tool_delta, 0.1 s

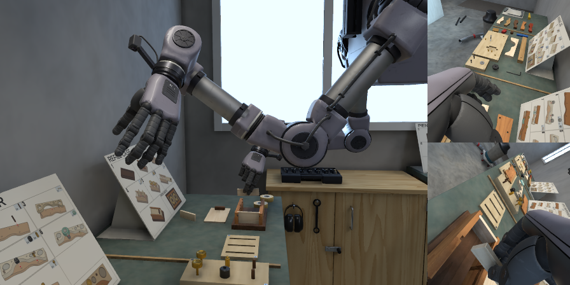R 117 335 1236, -40 92 0, -14 -6 -99, 2, tips 15 38 124, 21 55 126, 5 55 125, -12 43 55, -28 40 51. L -162 73 613, -64 77 -3, -35 -25 90, 96, tips 15 12 123, 26 -105 124, 5 -106 125, -16 -106 122, -40 -102 103. Base. Camera 439, 0 13 99, 100 2 0

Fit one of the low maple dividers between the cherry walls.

R512519510500500501498t505530486i498482492m500485492r500500500l500500500 L500500500 B500500500
